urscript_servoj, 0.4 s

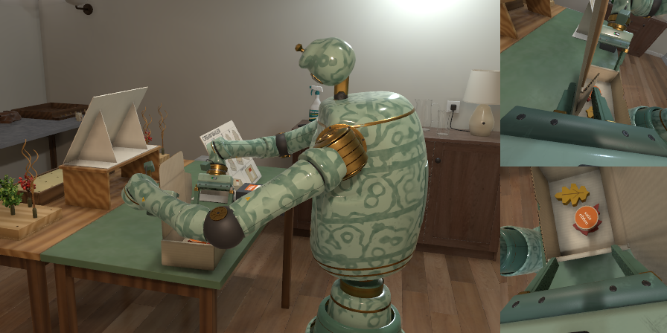R joints 66 41 -65 103 107 -88 -12, 487 -115 89, 0 45 -89, 100 2 1, 100. L joints 66 36 -56 80 137 -75 -45, 565 79 169, -1 -88 -47, -100 0 1, 31. Torso joints 268. Base. Camera 75 1368 646, 18 -95 -25, -98 -19 2
servoj([1.1548, 0.7242, -1.1344, 1.7975, 1.8758, -1.5383, -0.2093]) # right
rq_move(24) # right
servoj([1.1550, 0.6227, -0.9762, 1.3943, 2.3852, -1.3168, -0.7890]) # left
rq_move(184) # left
set_torso([0.268])
set_base([0.000, 0.000, 0.0000])

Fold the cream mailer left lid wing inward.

servoj([1.1495, 0.7101, -1.1461, 1.7748, 1.8770, -1.5447, -0.2148]) # right
servoj([1.1119, 0.6989, -0.9678, 1.5265, 2.3609, -1.2705, -0.7530]) # left
rq_move(41) # left
set_base([0.000, 0.000, -0.0001])
